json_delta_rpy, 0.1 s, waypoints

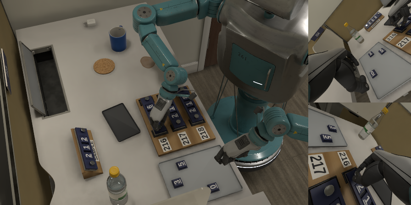R 593 -127 47, 0 0 -100, 100 0 0, 4, tips 15 33 124, 16 60 125, 7 45 63. L 600 188 158, 0 0 -100, -87 49 0, 22, tips 16 -21 107, 16 -73 108, 7 -44 74. Base. Camera 1214 386 1228, -46 -40 -79, -66 75 0

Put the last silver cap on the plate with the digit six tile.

{"right": {"position": {"x": -0.2, "y": -0.3, "z": 0.5}, "rotation": {"roll": 0.0, "pitch": 0.2, "yaw": -0.4}, "grip": 0.07, "thumb": {"thumb_x": 0.1, "thumb_y": -2.4, "thumb_z": 0.0}, "index": {"index_x": 0.0, "index_y": 1.3, "index_z": 0.0}, "middle": {"middle_x": 0.0, "middle_y": 0.0, "middle_z": -0.1}}, "left": {"position": {"x": 0.0, "y": -0.1, "z": 0.0}, "rotation": {"roll": 0.1, "pitch": 0.1, "yaw": 0.2}, "grip": 0.24, "thumb": {"thumb_x": 0.0, "thumb_y": -0.1, "thumb_z": 0.0}, "index": {"index_x": -0.3, "index_y": 0.9, "index_z": -0.1}, "middle": {"middle_x": 0.0, "middle_y": 0.0, "middle_z": -0.8}}, "base": {"forward": 0.5, "left": -0.2, "turn_left": 0.1}}
